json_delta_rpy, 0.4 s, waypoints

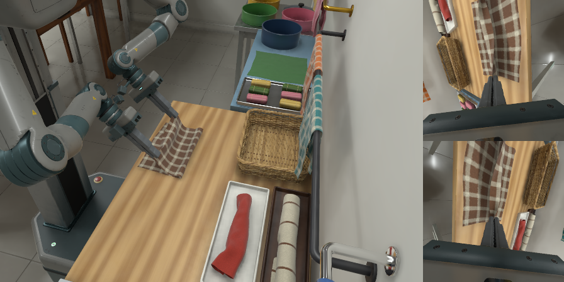R 422 -104 876, 70 1 -71, 71 0 70, 2. L 412 103 882, 70 0 -71, -71 0 -70, 2. Base. Camera 766 -798 1616, -17 73 -67, 97 25 3

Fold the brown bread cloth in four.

{"right": {"position": {"x": -28.1, "y": 0.3, "z": -28.2}, "rotation": {"roll": -0.1, "pitch": -2.4, "yaw": 0.0}, "grip": 0.03}, "left": {"position": {"x": -28.5, "y": 0.6, "z": -34.7}, "rotation": {"roll": -0.3, "pitch": -2.6, "yaw": 0.1}, "grip": 0.00}, "base": {"forward": 0.0, "left": -0.6, "turn_left": 0.0}}
